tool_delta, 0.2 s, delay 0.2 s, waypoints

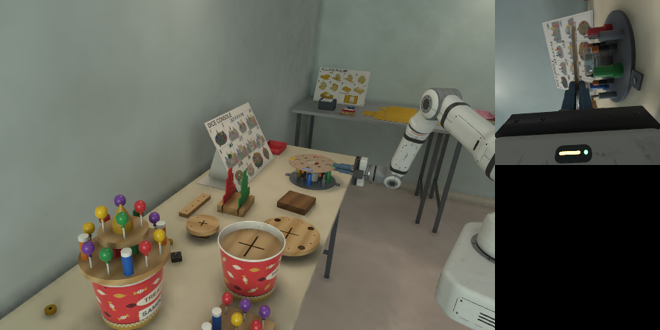R 386 556 1335, -92 0 39, 0 100 -1, 5. Base. Camera 642, 1 39 92, 100 -4 0

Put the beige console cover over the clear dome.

R517516500500500500495 B500500499
